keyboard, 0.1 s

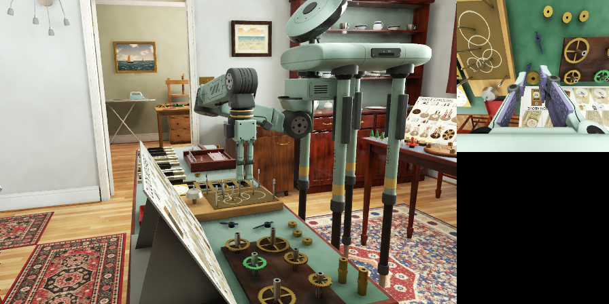R 33 251 879, 0 100 -1, 27 -1 -96, 23. Base. Camera 415, 0 22 98, 100 2 0

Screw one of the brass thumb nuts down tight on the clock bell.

> a23 w18 q8 x13
